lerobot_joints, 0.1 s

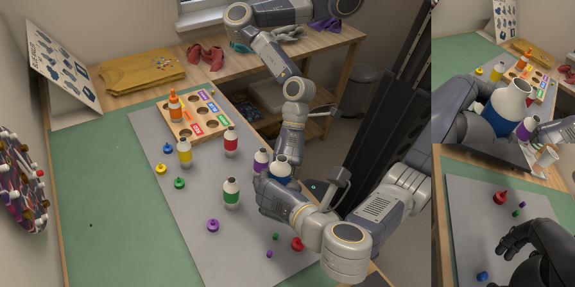R joints 23 74 -112 107 36 -49 55, 386 45 73, 0 0 -100, 64 77 0, 38, tips 15 20 125, 24 73 125, 6 73 126, -10 40 66, -21 39 59. L joints 18 47 -5 59 74 -111 -11, 506 127 219, -60 -62 -50, -72 70 0, 19, tips 15 -28 123, 23 -61 124, 7 -64 125, -10 -42 56, -22 -41 51. Torso joints 630. Base. Camera 804 423 731, -31 -63 -71, -89 45 -1
{"right_j1.pos": 23.4, "right_j2.pos": 73.9, "right_j3.pos": -112.3, "right_j4.pos": 107.0, "right_j5.pos": 36.4, "right_j6.pos": -48.9, "right_j7.pos": 54.7, "right_grip.pos": 39, "right_thumb_x.pos": 15.1, "right_thumb_y.pos": 20.3, "right_thumb_z.pos": 124.5, "right_index_x.pos": 23.8, "right_index_y.pos": 72.7, "right_index_z.pos": 125.5, "right_middle_x.pos": 6.3, "right_middle_y.pos": 73.2, "right_middle_z.pos": 125.6, "right_ring_x.pos": -9.8, "right_ring_y.pos": 40.2, "right_ring_z.pos": 66.0, "right_little_x.pos": -21.2, "right_little_y.pos": 38.8, "right_little_z.pos": 59.5, "left_j1.pos": 17.9, "left_j2.pos": 47.0, "left_j3.pos": -5.0, "left_j4.pos": 59.0, "left_j5.pos": 73.9, "left_j6.pos": -111.0, "left_j7.pos": -10.9, "left_grip.pos": 20, "left_thumb_x.pos": 15.5, "left_thumb_y.pos": -28.4, "left_thumb_z.pos": 123.4, "left_index_x.pos": 23.4, "left_index_y.pos": -60.9, "left_index_z.pos": 124.4, "left_middle_x.pos": 6.5, "left_middle_y.pos": -63.7, "left_middle_z.pos": 124.7, "left_ring_x.pos": -10.3, "left_ring_y.pos": -42.0, "left_ring_z.pos": 56.1, "left_little_x.pos": -21.7, "left_little_y.pos": -41.5, "left_little_z.pos": 51.1, "t1.pos": 630.0, "forward.pos": 0.0, "left.pos": 0.0, "turn_left.pos": 0.0}

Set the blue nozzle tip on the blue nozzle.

{"right_j1.pos": 23.8, "right_j2.pos": 73.7, "right_j3.pos": -112.4, "right_j4.pos": 107.0, "right_j5.pos": 36.1, "right_j6.pos": -48.6, "right_j7.pos": 54.7, "right_grip.pos": 39, "right_thumb_x.pos": 15.0, "right_thumb_y.pos": 20.4, "right_thumb_z.pos": 124.5, "right_index_x.pos": 23.7, "right_index_y.pos": 72.7, "right_index_z.pos": 125.5, "right_middle_x.pos": 6.3, "right_middle_y.pos": 73.2, "right_middle_z.pos": 125.6, "right_ring_x.pos": -9.8, "right_ring_y.pos": 40.2, "right_ring_z.pos": 66.2, "right_little_x.pos": -20.9, "right_little_y.pos": 38.8, "right_little_z.pos": 59.5, "left_j1.pos": 19.8, "left_j2.pos": 50.4, "left_j3.pos": -8.7, "left_j4.pos": 55.8, "left_j5.pos": 77.2, "left_j6.pos": -110.9, "left_j7.pos": -11.1, "left_grip.pos": 4, "left_thumb_x.pos": 16.3, "left_thumb_y.pos": -36.3, "left_thumb_z.pos": 121.5, "left_index_x.pos": 22.9, "left_index_y.pos": -57.8, "left_index_z.pos": 123.6, "left_middle_x.pos": 5.9, "left_middle_y.pos": -58.8, "left_middle_z.pos": 123.2, "left_ring_x.pos": -10.7, "left_ring_y.pos": -42.3, "left_ring_z.pos": 55.7, "left_little_x.pos": -21.3, "left_little_y.pos": -41.5, "left_little_z.pos": 51.1, "t1.pos": 630.5, "forward.pos": 0.2, "left.pos": 0.0, "turn_left.pos": 0.0}
